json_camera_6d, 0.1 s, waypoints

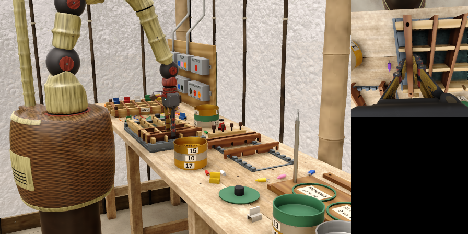R -16 64 1915, 4 97 25, -38 -22 90, 17. Base. Camera 605, -3 -97 -25
{"arm": {"position": [-0.016, 0.064, 1.915], "rotation": [-0.924, 0.132, -0.358, -0.379, -0.215, 0.900], "gripper": 0.017}, "base": [0.000, 0.000, 0.000]}

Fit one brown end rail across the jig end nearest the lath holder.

{"arm": {"position": [-0.017, 0.075, 1.917], "rotation": [-0.927, 0.122, -0.356, -0.375, -0.213, 0.902], "gripper": 0.029}, "base": [-0.001, -0.001, 0.000]}
